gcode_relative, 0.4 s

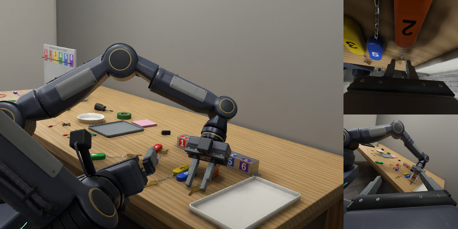R 450 -48 151, -8 99 -7, 90 10 43, 110. L 572 208 16, -20 -64 -74, 95 -31 0, 30. Camera 626 -637 405, -15 96 -24, 98 17 6

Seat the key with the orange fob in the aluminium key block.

T2 G91 G1 X0.0 Y0.0 Z0.0 A0.0 B0.0 C0.0 S0.1
